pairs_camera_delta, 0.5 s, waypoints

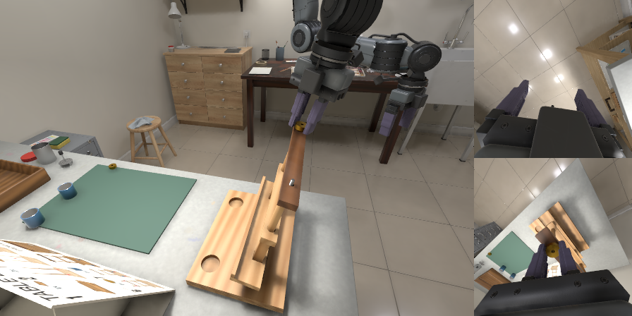R 137 -72 480, -18 78 60, 71 53 -47, 25. L 501 -98 728, 4 83 56, -87 30 -39, 94. Base. Camera 513, -4 -83 -56

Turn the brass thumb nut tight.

R: position x=-1 y=+1 z=+0 rotation rx=-11.3 ry=+49.0 rz=+38.0 grip=-7 | L: position x=+0 y=+0 z=+0 | base forward=+0 left=+0 turn_left=+0.0
